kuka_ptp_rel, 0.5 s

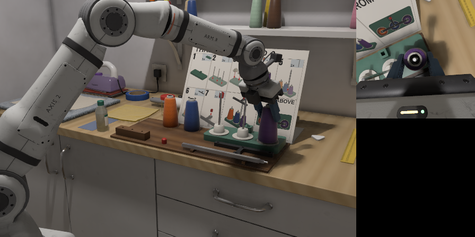R joints 47 33 76 7 43 -15, 561 -517 112, 39 -29 -87, -60 -80 0, 44. Torso joints 414. Camera -449 -511 421, 92 24 -31, 25 -97 -1

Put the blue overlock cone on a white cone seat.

PTP_REL {A1 0.05, A2 -0.16, A3 0.01, A4 0.01, A5 0.15, A6 -0.04}
GRIP(57.3)
